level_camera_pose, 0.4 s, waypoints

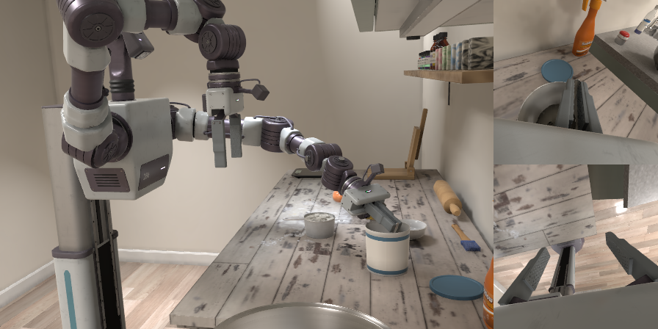R -45 158 965, 0 100 0, -25 0 -97, 104. L 323 355 1032, 45 43 -78, -86 0 -50, 8. Camera 470, -1 18 98, 100 5 0
R489539491500600500475500403104 L581589508545543422414500450008

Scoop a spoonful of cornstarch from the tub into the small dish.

R489540491500600500475500403104 L582592511543562434416499445000
